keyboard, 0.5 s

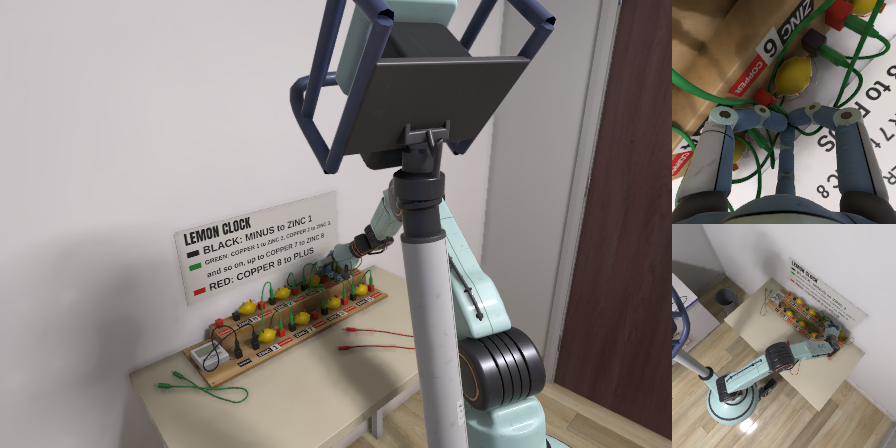R -67 598 1210, -72 61 34, -55 -79 26, 5, tips 0 -5 127, 10 9 133, -8 9 133. Base. Camera 697, -1 34 94, 100 4 0

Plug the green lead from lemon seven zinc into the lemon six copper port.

> f6 x5 thumb 0 3 -3 index -5 -3 -5 middle 3 -3 -5
